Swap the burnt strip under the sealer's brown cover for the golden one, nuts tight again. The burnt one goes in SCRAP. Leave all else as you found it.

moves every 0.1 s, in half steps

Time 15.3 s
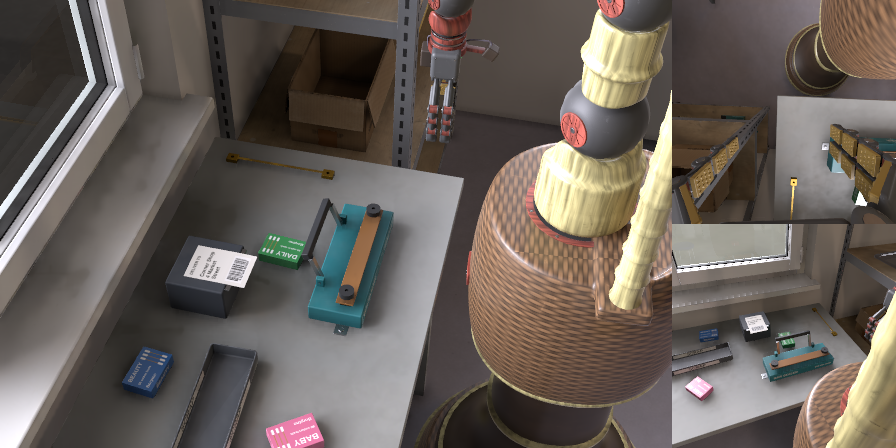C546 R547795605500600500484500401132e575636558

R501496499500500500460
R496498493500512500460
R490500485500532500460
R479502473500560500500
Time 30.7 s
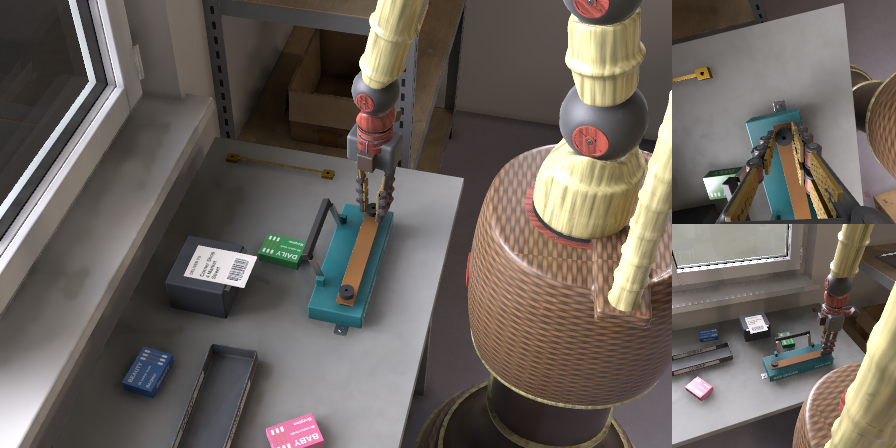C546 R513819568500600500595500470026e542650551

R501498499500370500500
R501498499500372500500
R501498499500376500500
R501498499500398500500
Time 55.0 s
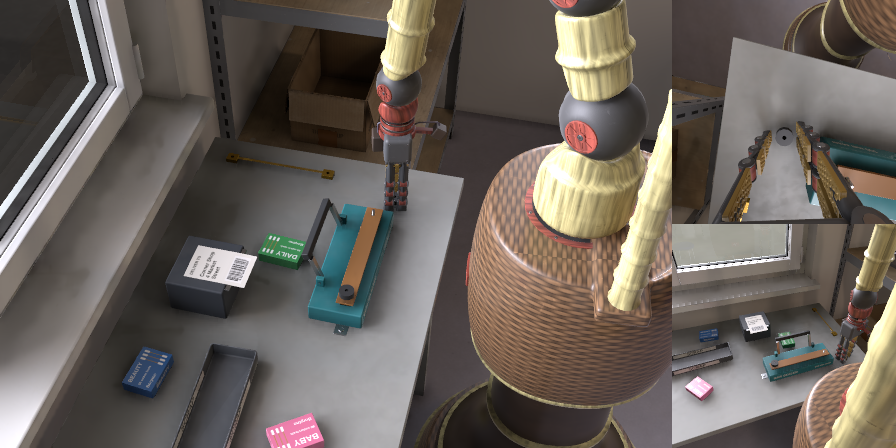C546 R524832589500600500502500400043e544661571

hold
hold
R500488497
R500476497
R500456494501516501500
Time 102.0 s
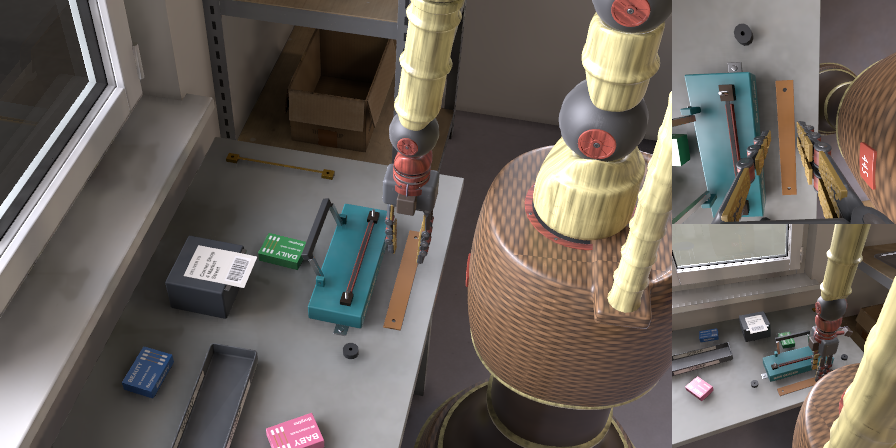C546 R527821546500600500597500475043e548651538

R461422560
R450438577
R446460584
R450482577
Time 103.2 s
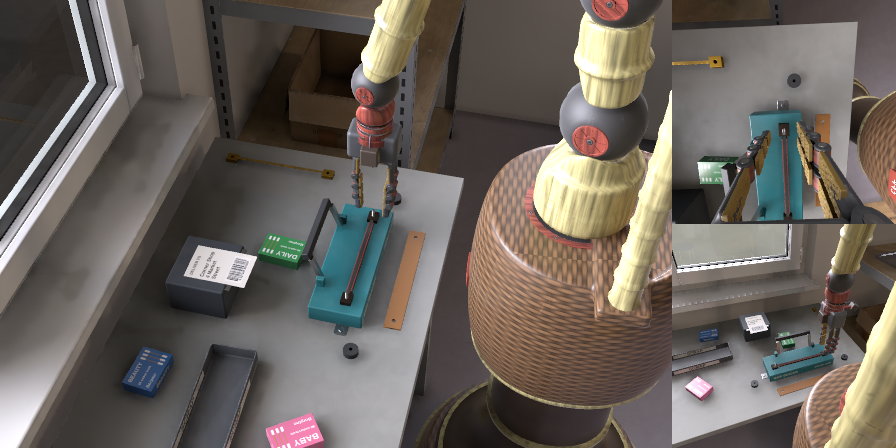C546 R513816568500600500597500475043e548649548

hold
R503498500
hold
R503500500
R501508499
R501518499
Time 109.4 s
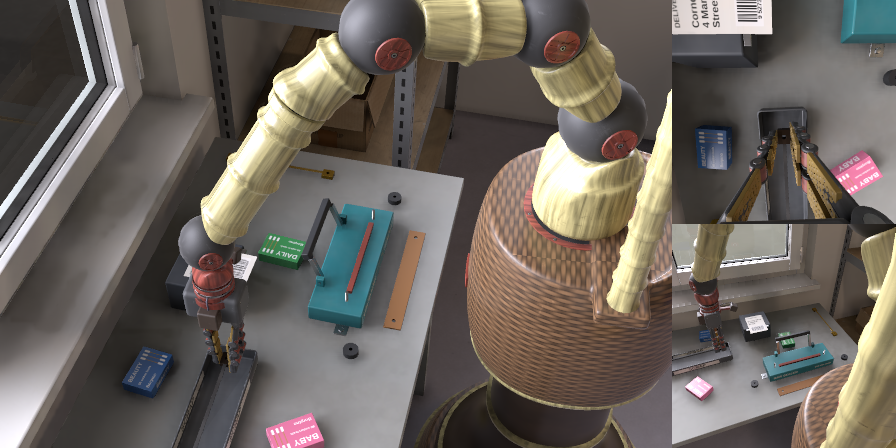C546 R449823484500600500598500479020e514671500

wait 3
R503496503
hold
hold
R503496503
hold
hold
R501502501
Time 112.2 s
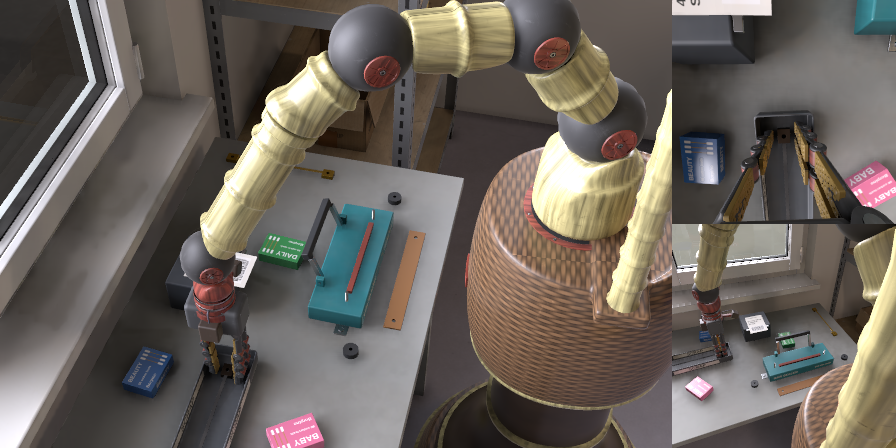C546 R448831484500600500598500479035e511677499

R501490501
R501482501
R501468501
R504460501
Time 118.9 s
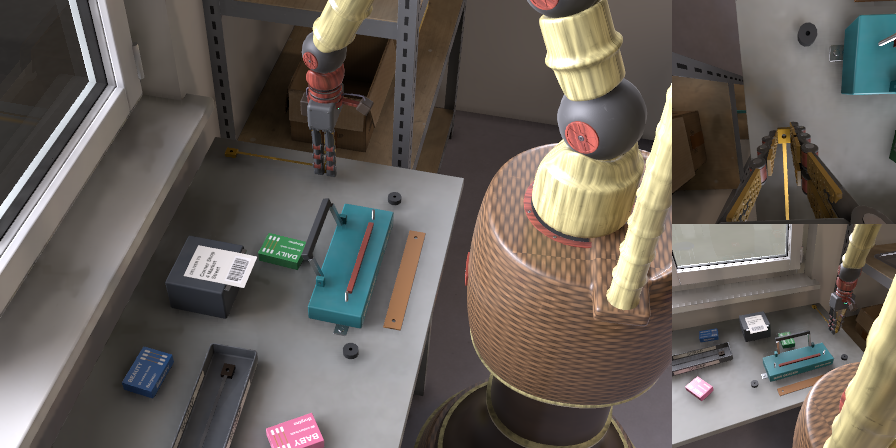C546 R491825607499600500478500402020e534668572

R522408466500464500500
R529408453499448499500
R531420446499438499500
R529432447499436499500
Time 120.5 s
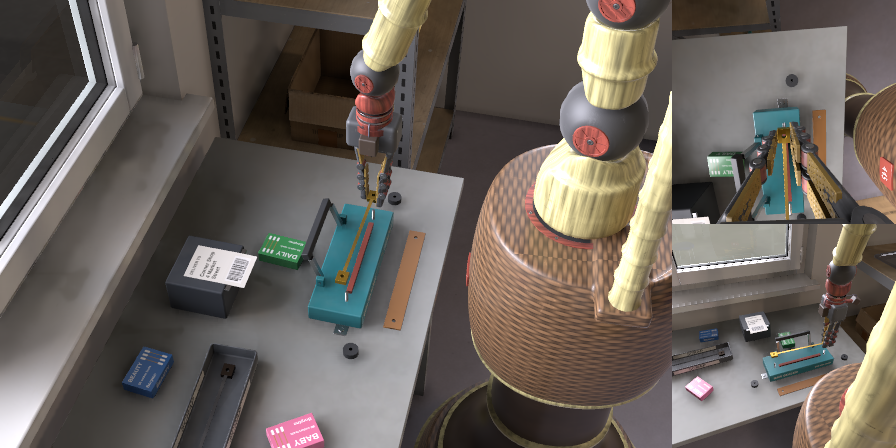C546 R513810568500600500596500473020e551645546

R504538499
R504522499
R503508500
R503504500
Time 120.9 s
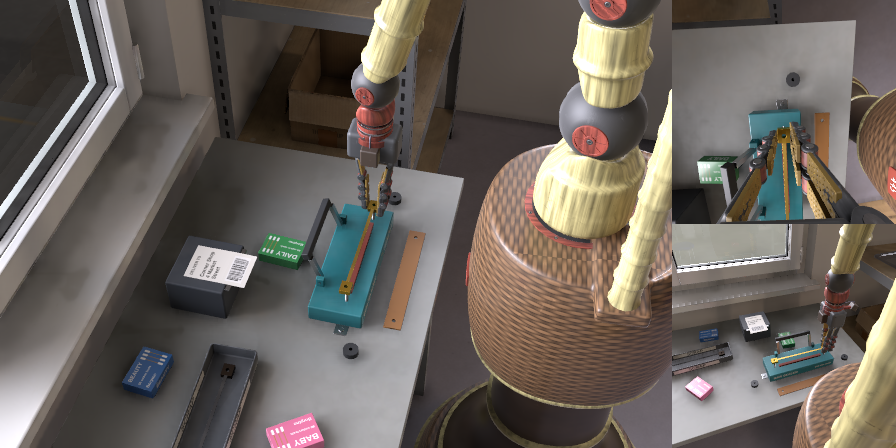C546 R513815568500600500597500474020e547649548

R500500500
hold
hold
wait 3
R501498501
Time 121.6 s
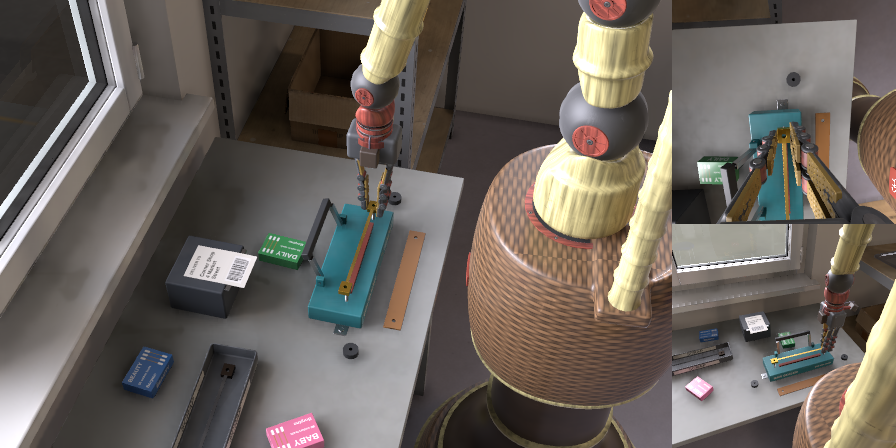C546 R513816568500600500597500474020e547649549

hold
hold
R503496500
hold
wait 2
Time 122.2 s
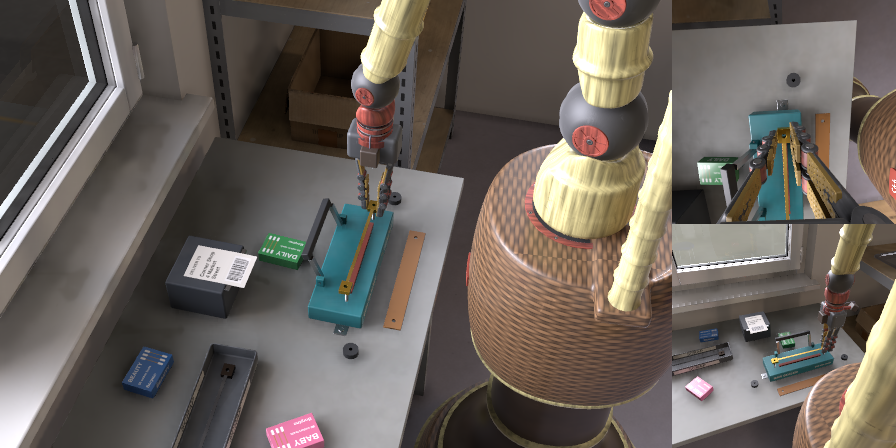C546 R513816568500600500597500474020e547649549

R501498499500498500500
R500500497
R500504497
R501506499
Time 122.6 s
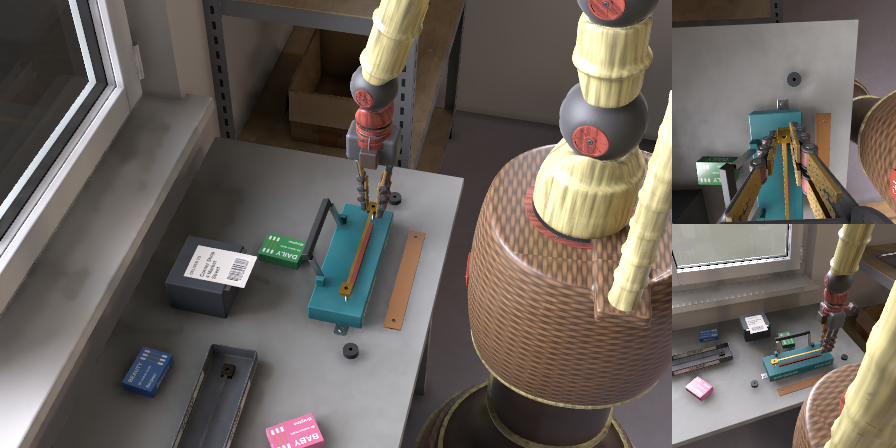C546 R513817568501600500597500475020e547650549

R503508500
R503510500
R503510500
R501510499
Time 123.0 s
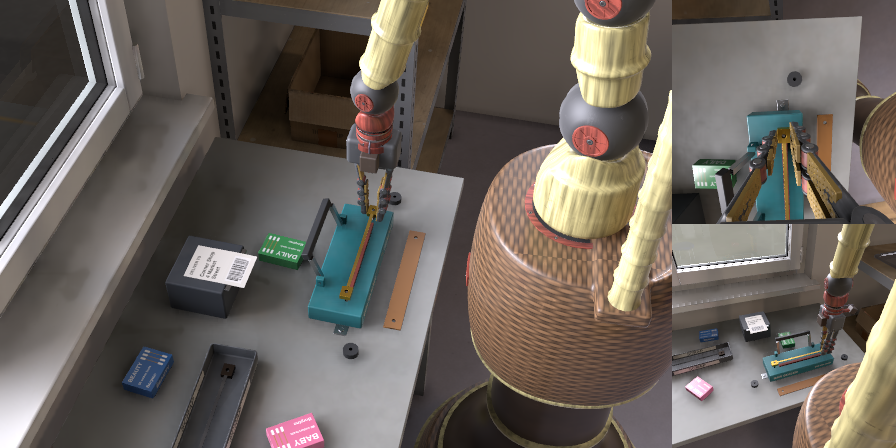C546 R513819568500600500597500475020e545651550

R501510499
R501510499
R503508500
R503508500
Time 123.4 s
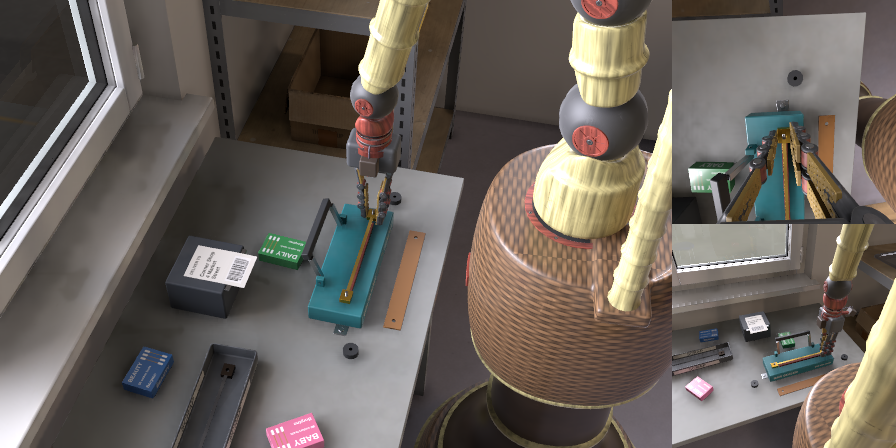C546 R513822568501600500597500475020e544653550

R503510500
R500510500
hold
R501498499
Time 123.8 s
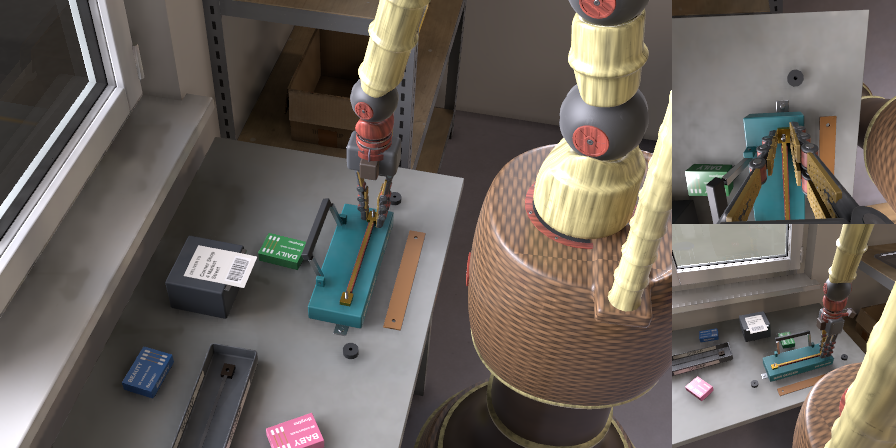C546 R513823568500600500597500475020e542655551

hold
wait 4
R501498501500500500524
hold
hold
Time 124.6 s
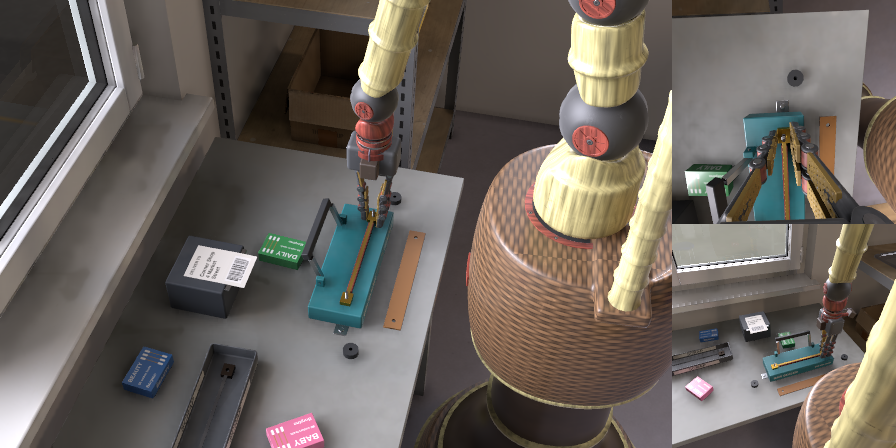C546 R513823568501600500597499475020e542655551

hold
hold
hold
R501496499
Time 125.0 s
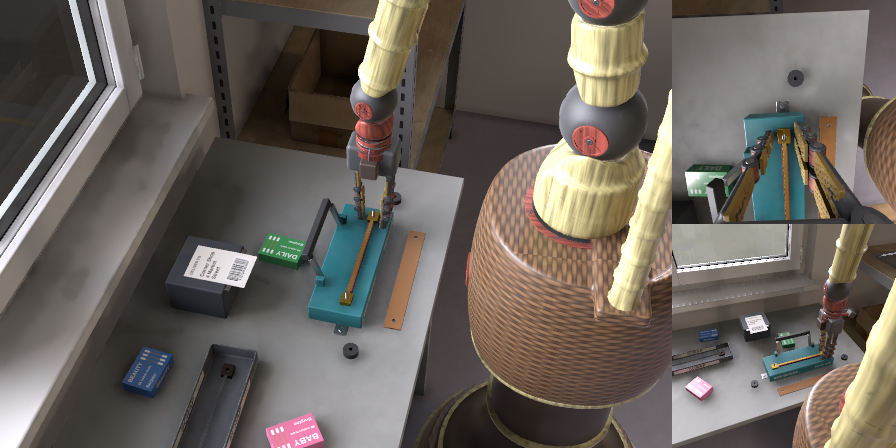C546 R513823568501600500597500475038e542655551

hold
R501494499
R501484499
R501472499
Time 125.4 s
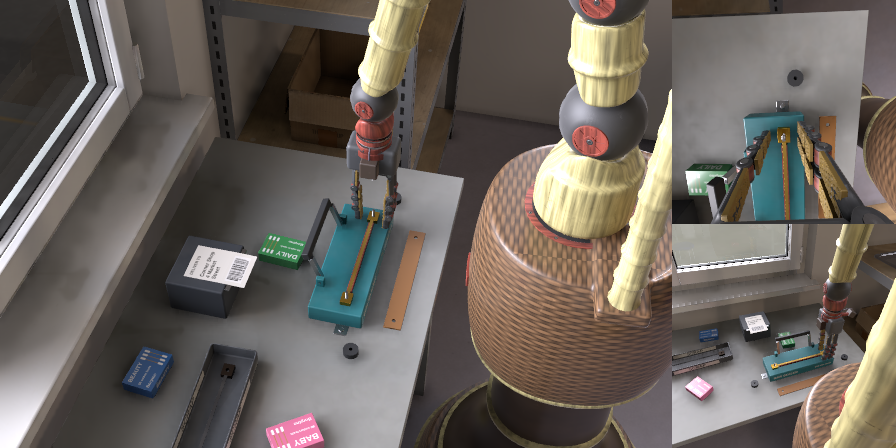C546 R513822568501600500597499475044e543654551

R506456494
R513446484
R525450466
R538466447
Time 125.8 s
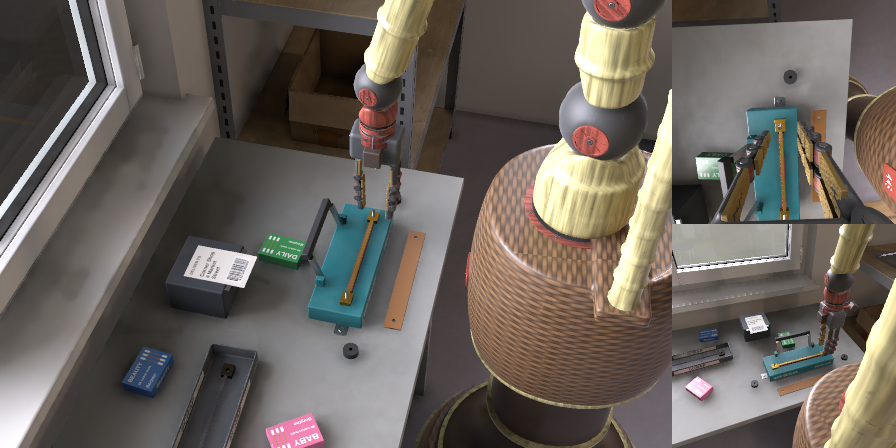C546 R515813565500600500597500475044e550647546

R552494427
R556516417
R554540422
R545556437
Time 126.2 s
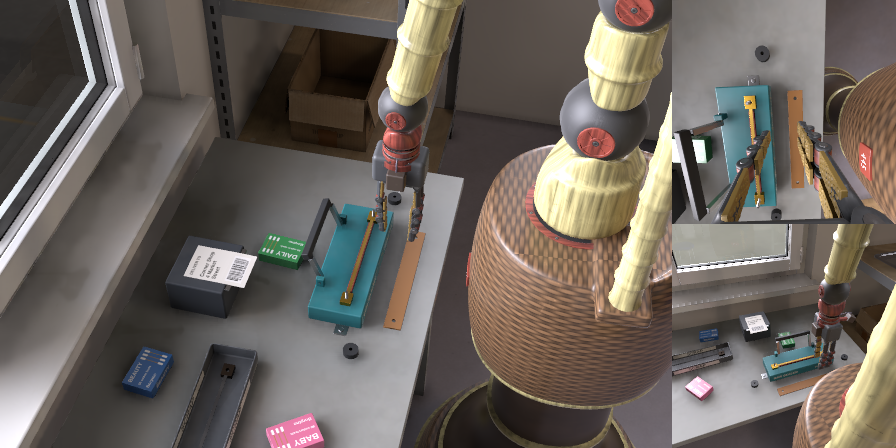C546 R525815550500600501597500475044e551646539

R531560460499500501500
R517554480
R507534493
R503518497
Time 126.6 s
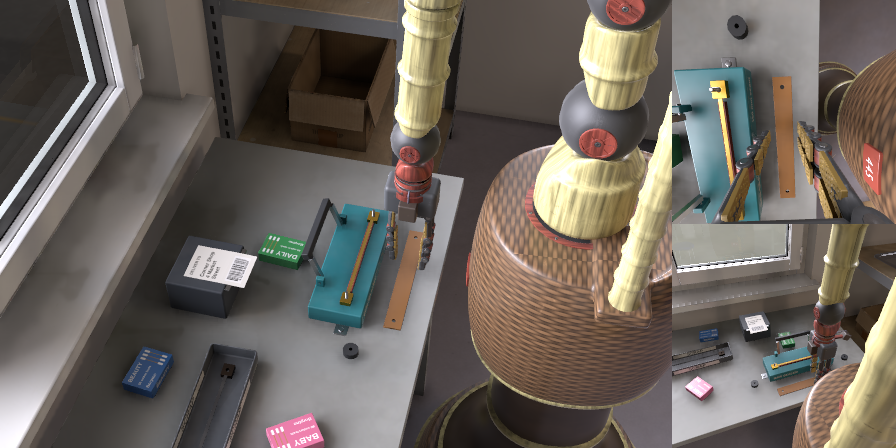C546 R529827544500600500597500475044e544654539

R503506500
R503504500
hold
hold
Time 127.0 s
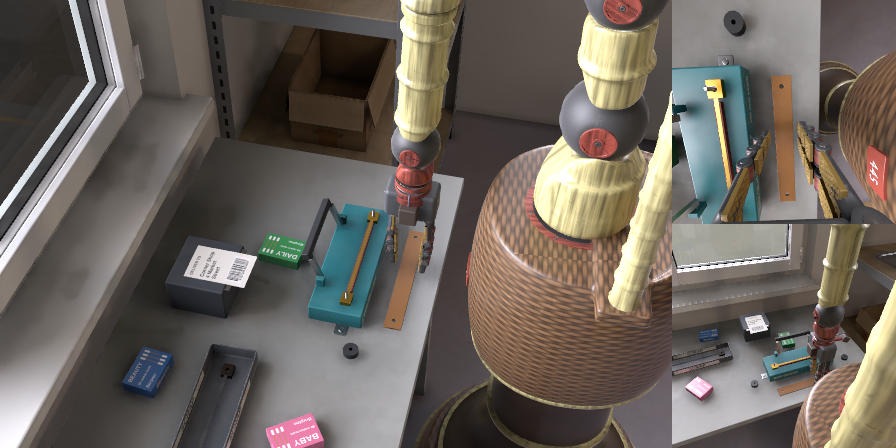C546 R529828544500600500597500475044e543655539

hold
R501502501
R503510500
R503516500
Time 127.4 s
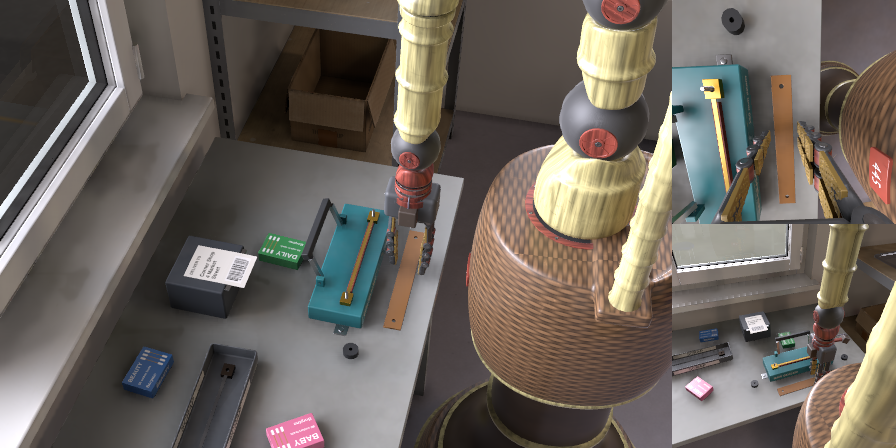C546 R529830544500600500597500475044e542656539

R501516501
R501512501
R503508500
hold
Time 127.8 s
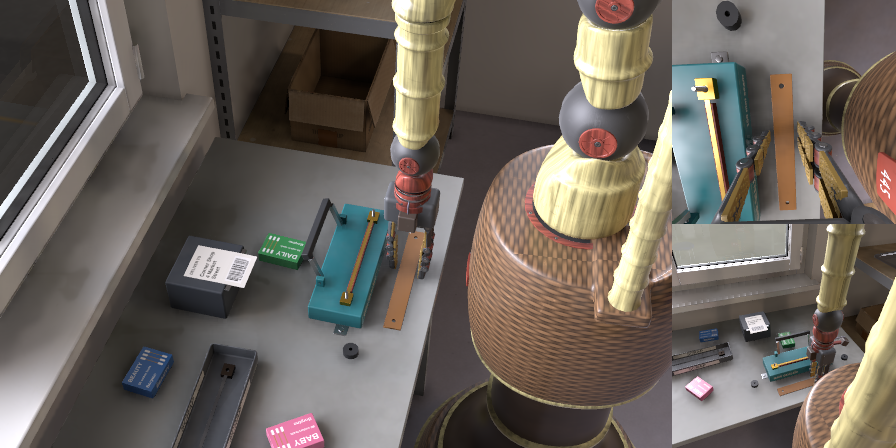C546 R529832544500600500597500475044e540659540

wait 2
R503496500500498500481
hold
R501498501500500500500
hold
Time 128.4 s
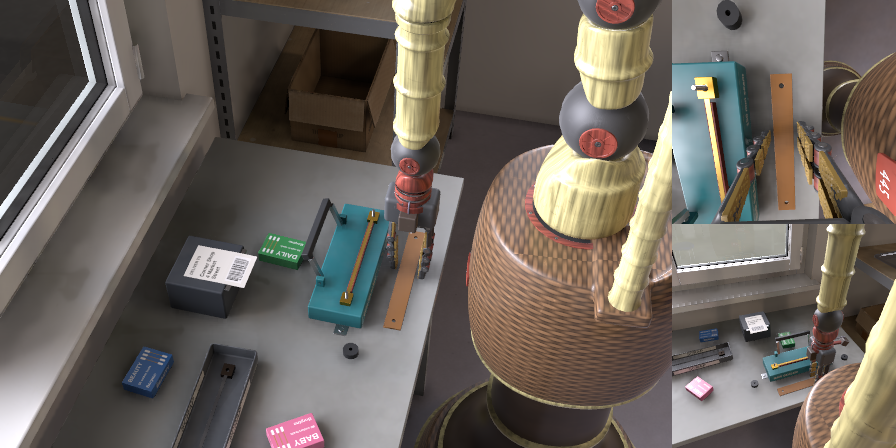C546 R529832544500600500597500476041e540659540

hold
hold
hold
hold
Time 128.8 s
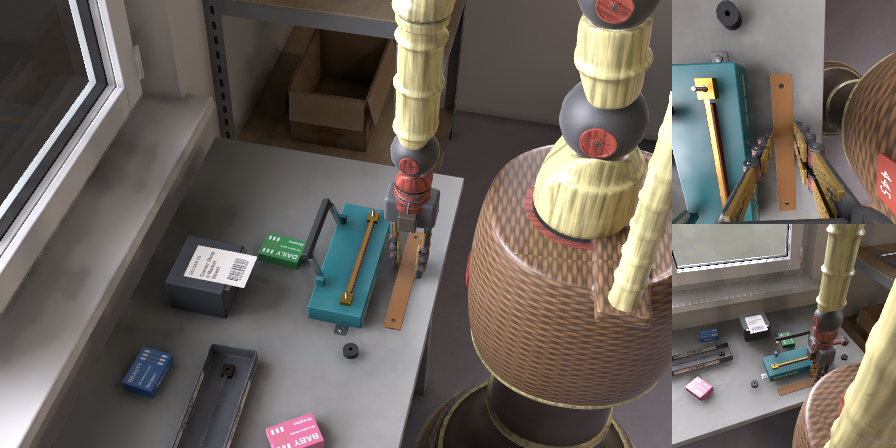C546 R529832544500600500597500475032e540659540

R503490500
R503480500
R497462500
R492442503
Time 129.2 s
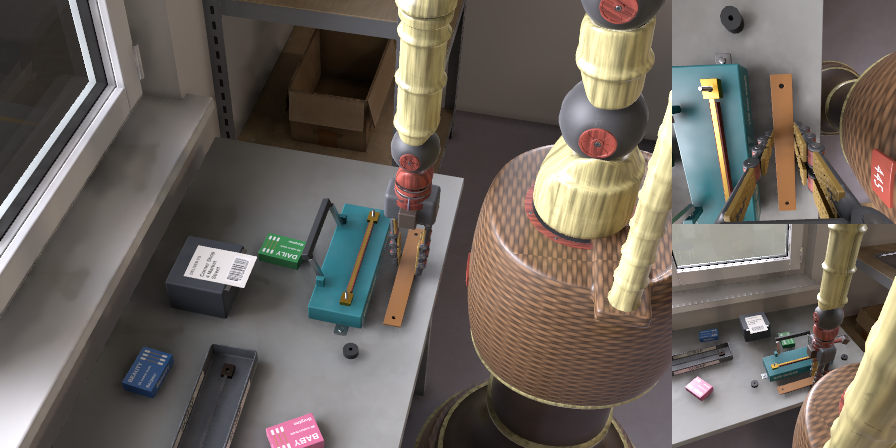C546 R529829544500600500597500475031e542656539

R470428507
R448426513
R428438519
R421456521
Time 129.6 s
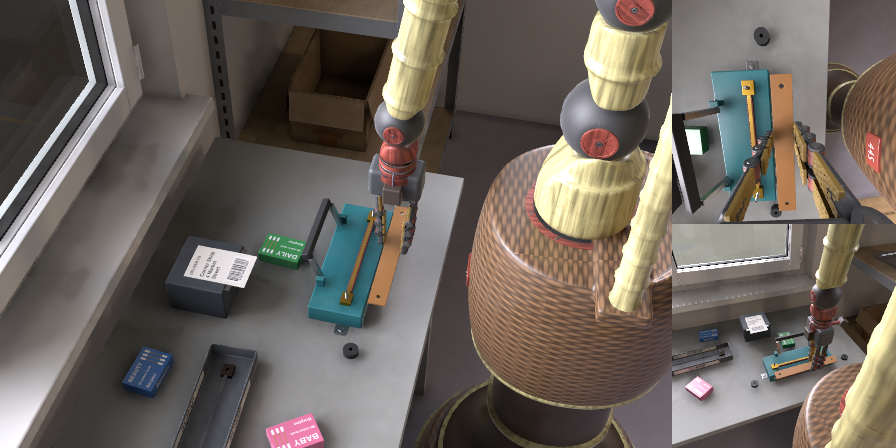C546 R520815546500600500597500475031e549646536

R431478519
R449494515
R472504509
R489508503
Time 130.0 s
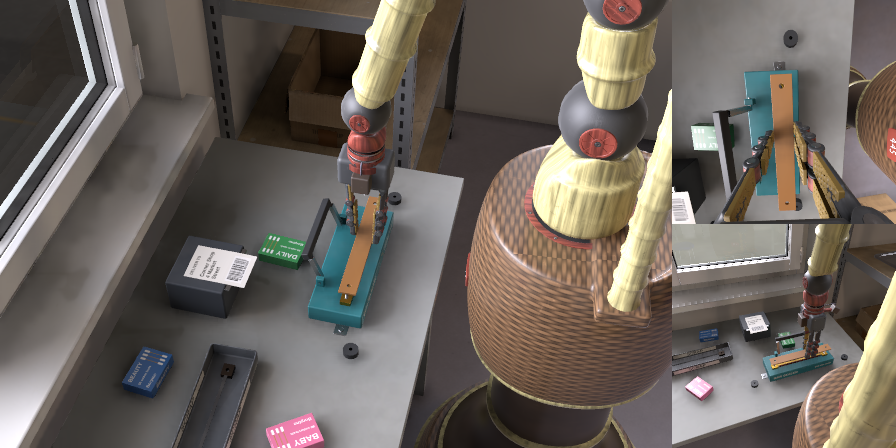C546 R508814549500600500597500475031e545647537

R500510500
R503508500
hold
R501500501
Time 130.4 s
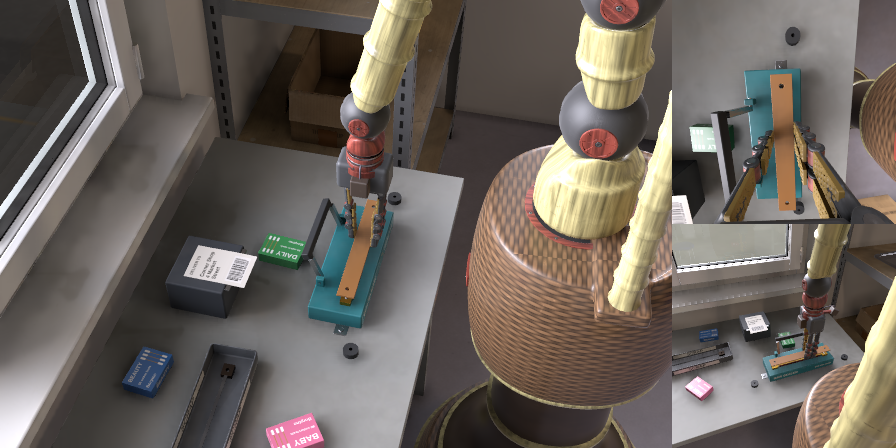C546 R508816549500600500597500475031e544648537

hold
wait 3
R503498500
R501502499
R501504499
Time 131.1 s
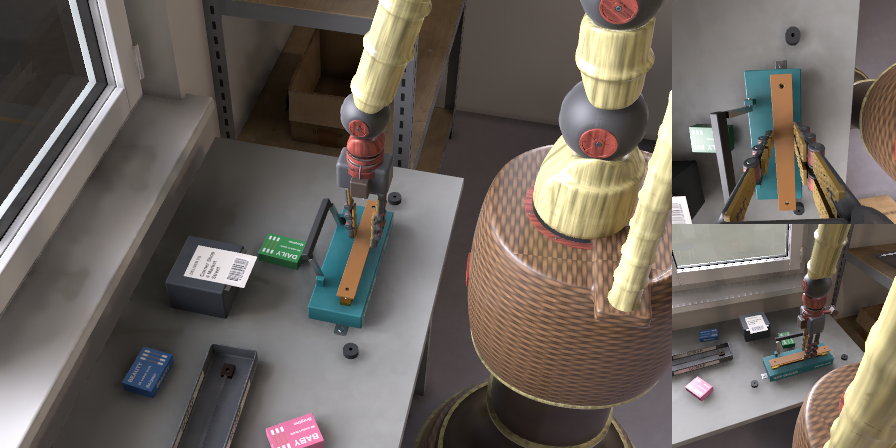C546 R508816549500600500597500475031e543649537

R501506501
R501508501
R503508500
R503508500
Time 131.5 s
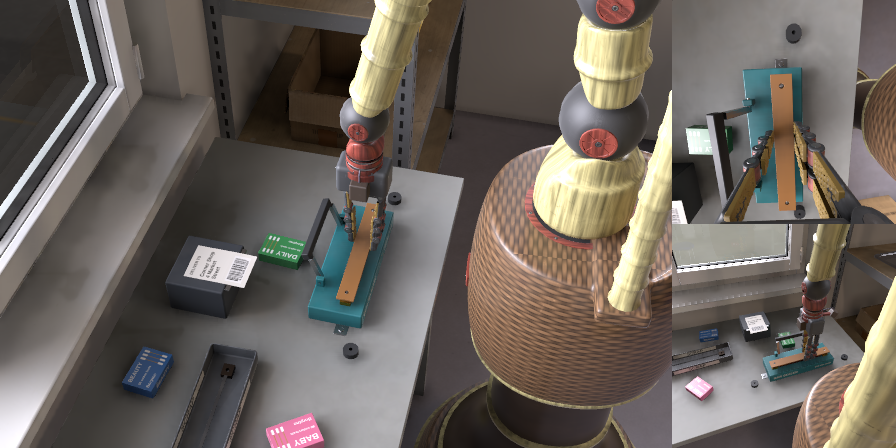C546 R508818549500600500597500475031e542650538

R503506500
R501508501
R501506501
R501508501
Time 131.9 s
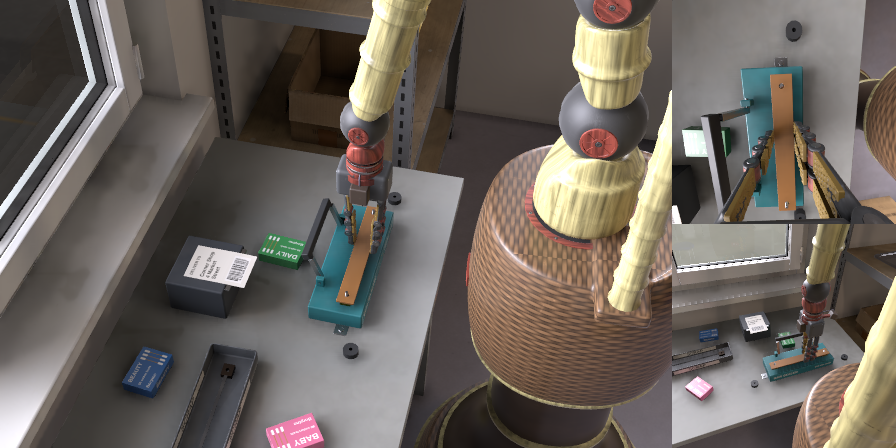C546 R508820549500600500597500475031e541652538

hold
R503502500
R501498501500500500504
hold
hold
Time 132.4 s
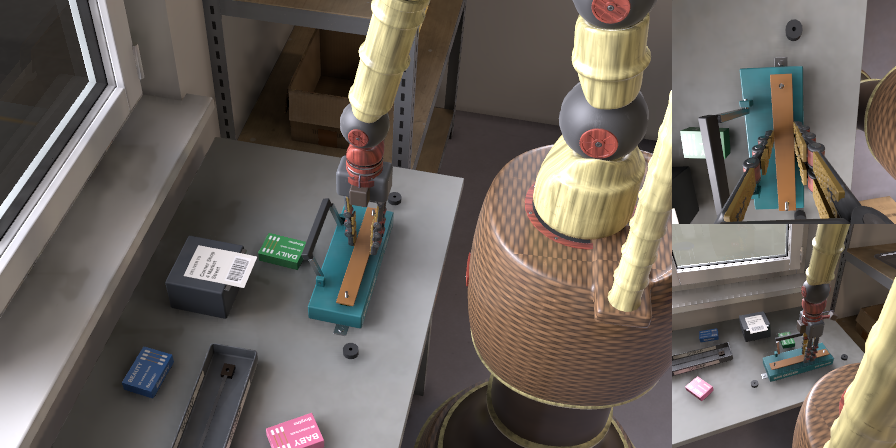C546 R508821549500600500597500475031e540652539

hold
hold
hold
R503498500500500500511
hold
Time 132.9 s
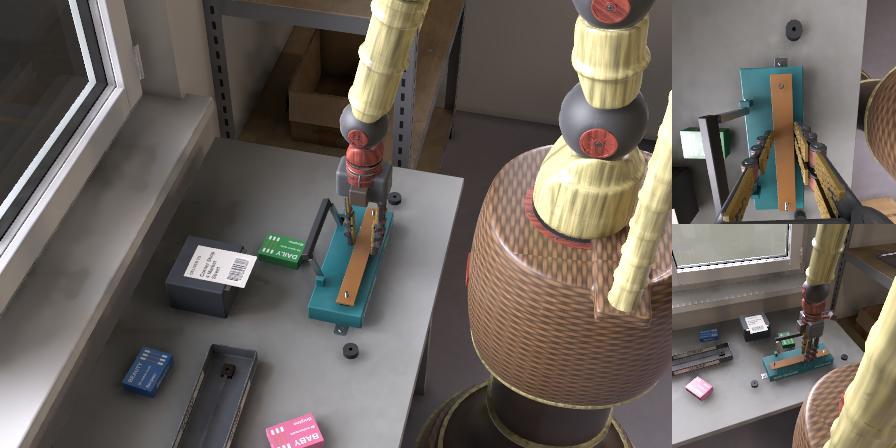C546 R508821549500600500597500475038e540653539

hold
hold
R500494500
R500490500
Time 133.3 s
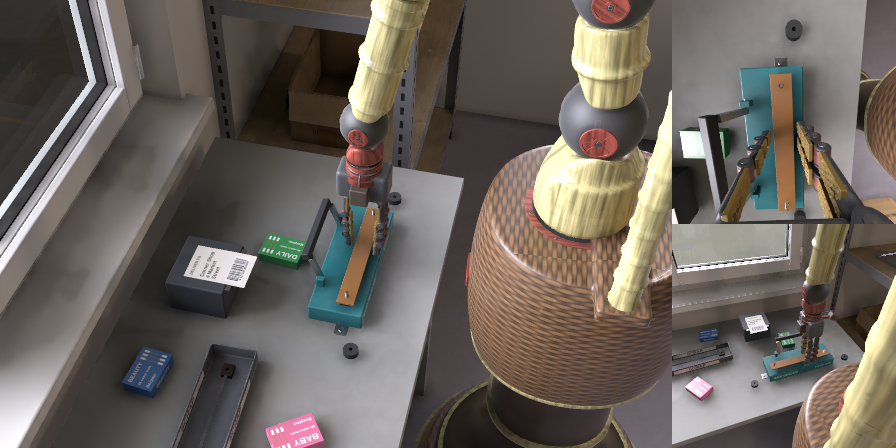C546 R508821549500600500597500475043e540652539

R501480499499498501500
R503458491499488501500
R501438482500476500500
R498432462500466500500
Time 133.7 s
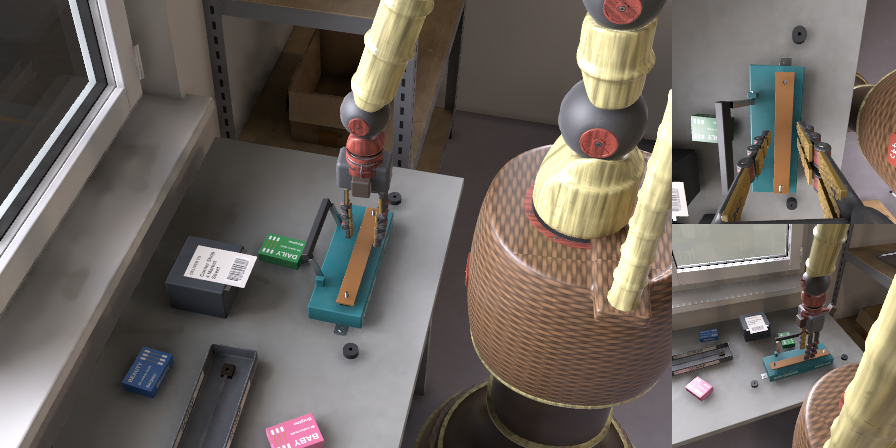C546 R508812546500600500599500486043e545647536

R494444441500462500500
R491466412500456500500
R488486393499452499500
R488508381499448499500
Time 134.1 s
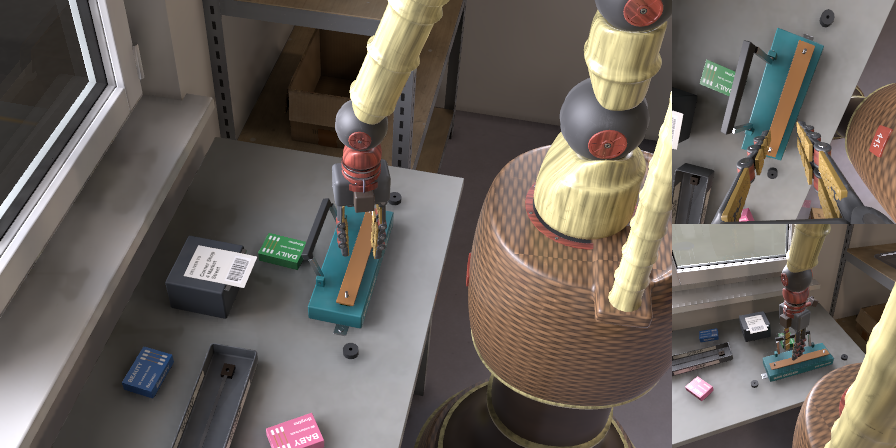C546 R505806528500600501599500516043e549642526

R486524380497446500500
R489538380497446500500
R489546386497448500500
R489552400497450500500
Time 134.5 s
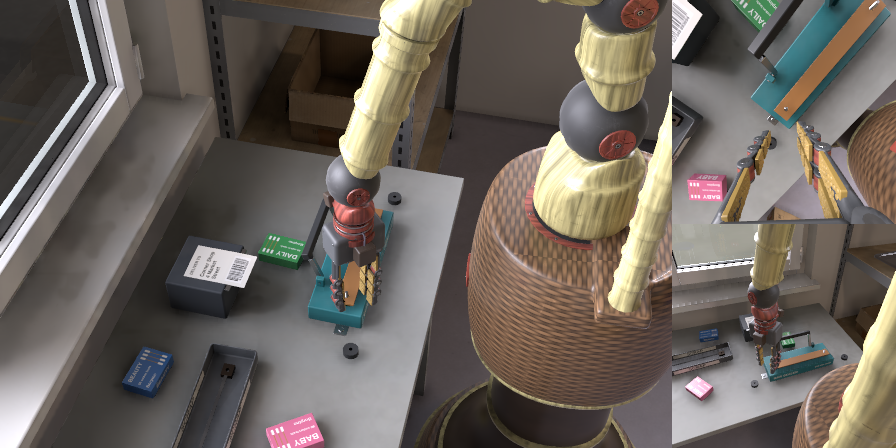C546 R502814505500600501586499551043e543647512

R492554417497456500500
R495552442497466500500
R498544465496474501500
R500530486
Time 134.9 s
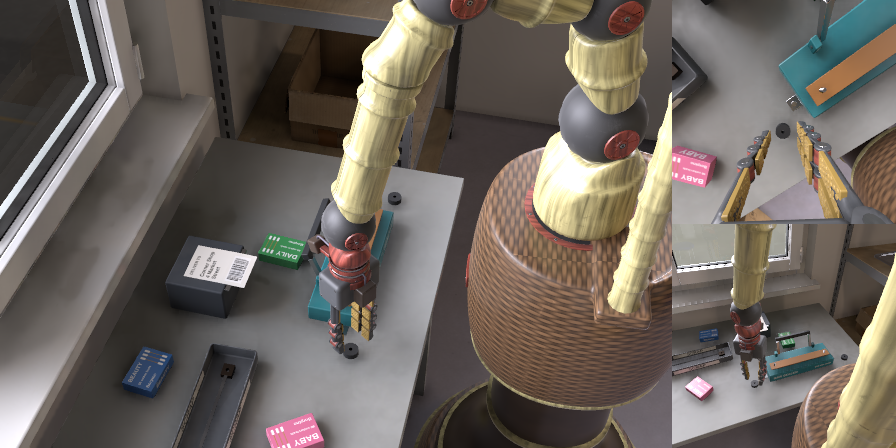C546 R501824494500600501572499569043e535655503

R503516497
R501506501499500501500
R503502500
hold
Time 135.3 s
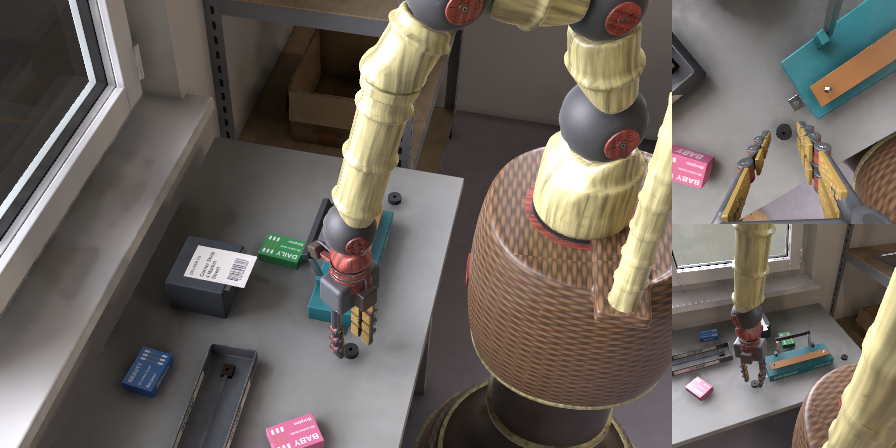C546 R501826493500600500572500569043e534657503

hold
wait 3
R503498503
hold
R501498504
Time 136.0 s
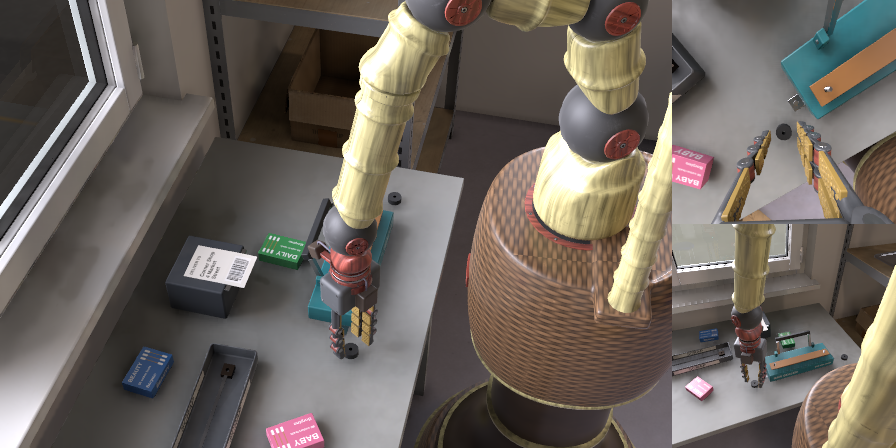C546 R501826494500600500572500569043e534658503

hold
hold
hold
R503504500
R503510500
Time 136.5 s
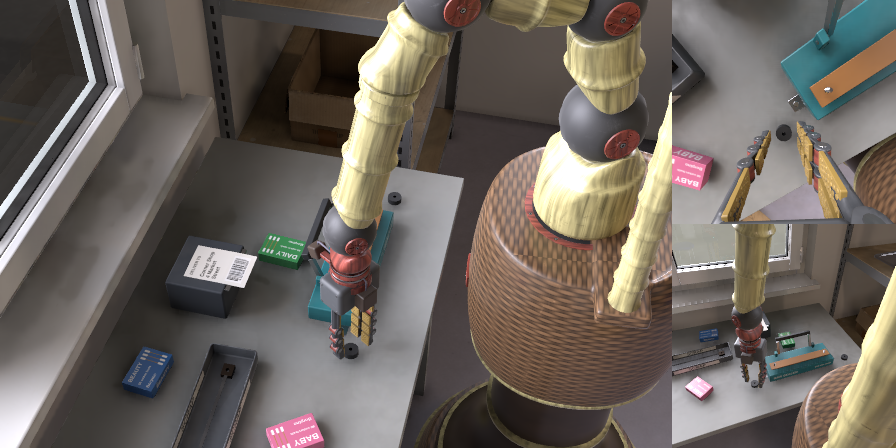C546 R501827494500600500572500569043e533658503

R501518501
R499520501
R500516500500500500500
R501508501
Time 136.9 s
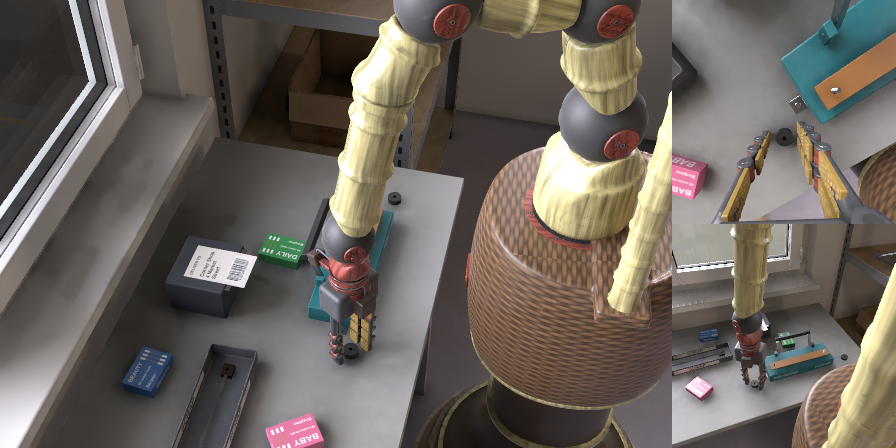C546 R501831494500600500572500569043e531661502

hold
hold
hold
R503498500500500500478
hold
